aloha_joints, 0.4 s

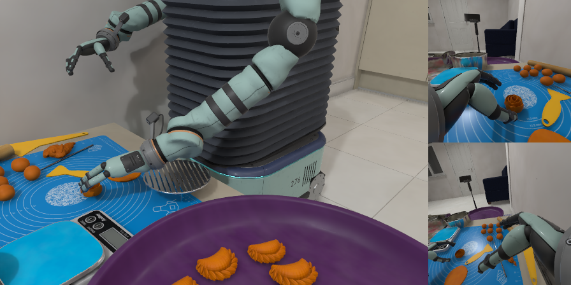R joints -13 18 -2 116 75 -22 8, 386 -211 216, 34 73 -59, 92 -38 5, 81, tips 13 -10 103, 18 89 104, 3 90 105. L joints 33 12 -35 53 34 16 29, 511 39 45, 25 -70 -67, -97 -20 -15, 64, tips 13 -2 104, 18 -78 106, 4 -78 105. Torso joints 23. Camera 778 647 424, -64 -65 -42, -72 69 3
[0.579, 0.204, -0.611, 0.916, 0.594, 0.280, 0.498, 0.79, 0.013, -0.002, 0.104, 0.018, -0.078, 0.106, 0.004, -0.078, 0.105, -0.233, 0.310, -0.037, 2.030, 1.311, -0.380, 0.143, 1.00, 0.013, -0.010, 0.103, 0.018, 0.089, 0.104, 0.003, 0.090, 0.105, 0.023]

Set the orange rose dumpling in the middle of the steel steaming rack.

[0.776, 0.079, -0.745, 0.487, 0.530, 0.522, 0.587, 0.65, 0.013, -0.012, 0.104, 0.018, -0.072, 0.106, 0.004, -0.073, 0.105, -0.233, 0.311, -0.038, 2.030, 1.312, -0.379, 0.142, 1.00, 0.013, -0.010, 0.103, 0.018, 0.089, 0.104, 0.003, 0.090, 0.105, 0.023]
